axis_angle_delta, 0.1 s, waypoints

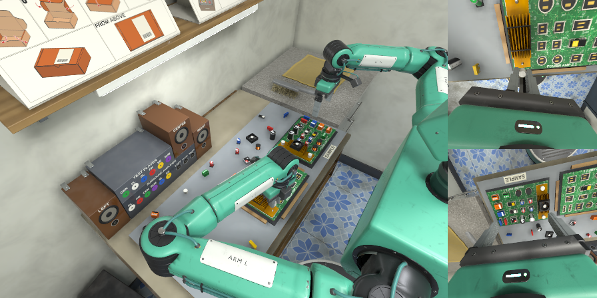R 425 -382 237, 0 1 -100, 0 100 1, 110. L 383 14 99, 0 0 -100, -26 -97 0, 15. Base. Camera 199 467 867, 45 -52 -73, -78 -62 -4

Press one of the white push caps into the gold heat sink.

right position: 0.0 0.0 0.0; rotation: -0.61 0.79 -0.02 0.4
left position: 0.0 0.0 -2.6; rotation: -0.10 0.32 -0.94 0.9; gripper: 0.0
base: 0.0 0.0 0.0
